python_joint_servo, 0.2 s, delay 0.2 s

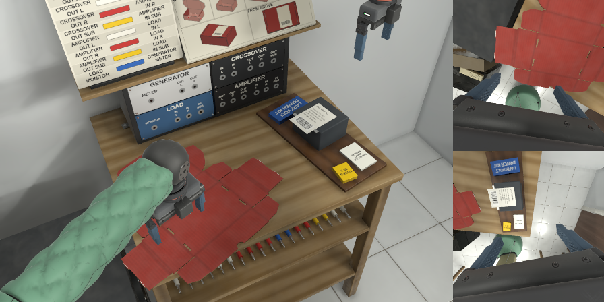R joints -19 120 20 105 117 -82 23, 672 -541 321, 0 0 -100, 0 -100 0, 110. L joints 102 38 -101 112 94 -81 70, 720 82 156, 6 -2 -100, -4 -100 2, 110. Torso joints 566. Base. Camera 211 362 968, 52 -45 -73, -69 -72 -6
right.servo_j([-0.325, 2.090, 0.351, 1.838, 2.038, -1.424, 0.410])
right.gripper.move(0.110)
left.servo_j([1.775, 0.671, -1.755, 1.948, 1.640, -1.414, 1.220])
left.gripper.move(0.110)
torso.move(0.566)
base.move(0.000, 0.000, 0.000)

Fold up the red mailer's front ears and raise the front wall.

left.servo_j([1.779, 0.676, -1.757, 1.941, 1.690, -1.457, 1.251])
